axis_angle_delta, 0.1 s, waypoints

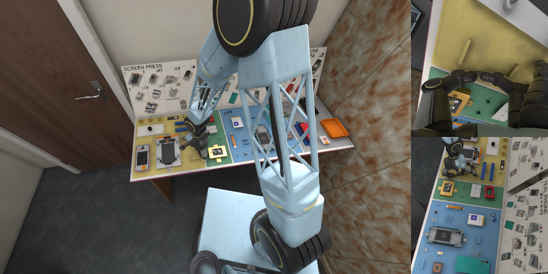R 417 324 5, 1 1 -100, 73 68 1, 5, tips 0 -17 158, 30 116 164, 0 11 161, -30 115 164. Camera 8 215 816, 53 9 -84, 17 -99 0

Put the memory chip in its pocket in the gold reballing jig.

position: 0.0 0.0 -0.1; rotation: -0.65 0.58 -0.49 1.0; gripper: 0.3; index: 0.0 -0.1 0.0; middle: 0.0 0.0 0.0; ring: 0.0 0.0 0.0
